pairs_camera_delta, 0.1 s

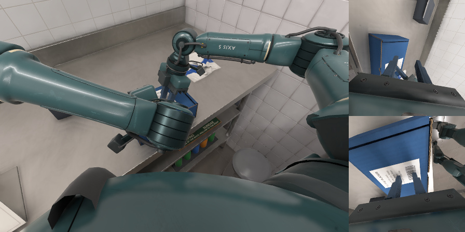R -31 -50 569, -29 72 63, 52 67 -53, 29. L -93 -23 431, -42 -18 89, -30 -90 -32, 45. Base. Head -24 51. Camera 509, 0 -63 -78

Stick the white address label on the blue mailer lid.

R: position x=+15 y=-26 z=-19 rotation rx=-0.4 ry=+0.3 rz=-0.2 grip=+16 | L: position x=+0 y=+0 z=+1 rotation rx=-0.1 ry=+0.0 rz=+0.0 | base forward=+0 left=+0 turn_left=+0.0
